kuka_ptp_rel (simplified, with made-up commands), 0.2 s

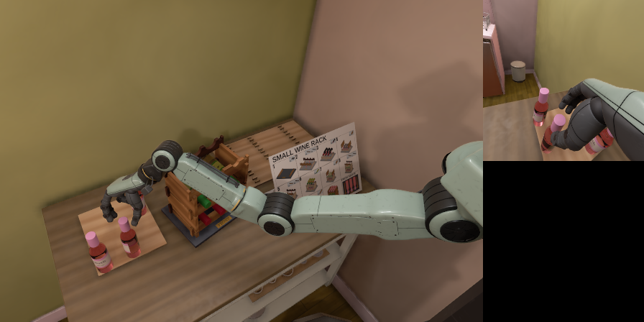R joints -56 57 58 18 -77 4, 452 721 197, -27 17 -95, 50 86 2, 53, tips 20 21 149, 31 92 150, 8 92 150, -14 49 79. Torso joints 632. Base. Camera -182 585 1012, 68 -24 -70, -28 -96 6

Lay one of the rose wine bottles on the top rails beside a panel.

PTP_REL {A1 -0.35, A2 -2.87, A3 5.20, A4 -3.96, A5 0.47, A6 8.06}
GRIP(59.2)
